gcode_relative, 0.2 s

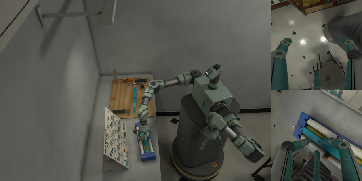R 597 76 97, 7 42 -91, -15 -89 -42, 40, tips 0 -28 146, 24 14 146, -24 14 147. L 253 361 329, 0 0 -100, 0 -100 0, 142, tips 0 82 147, 71 -41 147, -71 -41 147. Base. Camera 869 995 1624, -17 -69 -71, -95 29 -6

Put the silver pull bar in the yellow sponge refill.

T1 G91 G1 X-5.4 Y-34.4 Z15.6 A-1.0 B0.0 C-11.9 S40.3
T2 G91 G1 X0.0 Y0.4 Z-0.1
